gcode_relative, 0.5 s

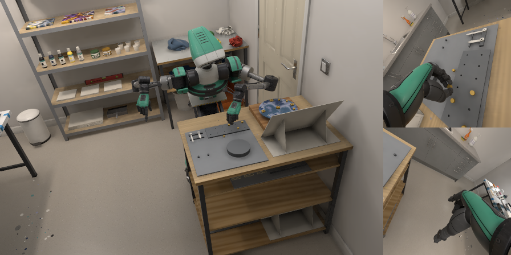R 400 -475 177, -1 0 -100, 94 -35 0, 70, tips 15 -12 123, 16 102 125, 6 44 74, -10 40 66, -22 39 60. L 539 36 80, 0 0 -100, -70 71 1, 6, tips 16 -36 124, 23 -57 125, 6 -57 125, -10 -41 57, -22 -41 52. Base. Camera 2097 -416 1246, -80 10 -59, 21 97 -12

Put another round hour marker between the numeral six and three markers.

T1 G91 G1 X0.0 Y0.0 Z0.0 A0.0 B0.0 C0.0 S69.8
T2 G91 G1 X-49.4 Y101.2 Z15.2 A0.0 B0.0 C0.0 S0.0
T2 M100 (ring) 0.1 -2.5 -1.4
T2 M100 (little) -0.8 -0.9 -1.8
